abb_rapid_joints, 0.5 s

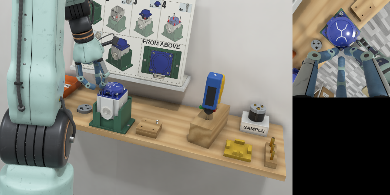R joints -19 -6 125 -22 47 -162, 348 62 160, 17 -18 -97, -95 -28 -12, 14, tips 0 -15 147, 13 8 147, -13 8 147. Torso joints 205. Base. Camera -482 -350 591, 85 26 -46, 32 -95 6
MoveAbsJ [-19.3,-5.7,124.5,-22.3,47.5,-161.9], vmax, fine, tool0;
g_MoveTo 14.4;
Set_thumb [0.0,-15.1,146.8];
Set_index [13.1,7.6,146.7];
Set_middle [-13.2,7.8,146.7];
Set_torso [205.0];
Set_base [0.0,0.0,0.0];

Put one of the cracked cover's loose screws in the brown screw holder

MoveAbsJ [-19.1,-4.8,125.0,-22.4,46.0,-161.4], vmax, fine, tool0;
g_MoveTo 14.7;
Set_thumb [0.0,-14.9,146.5];
Set_index [12.7,7.8,146.4];
Set_middle [-13.2,7.7,146.7];
Set_base [-0.1,0.1,0.0];
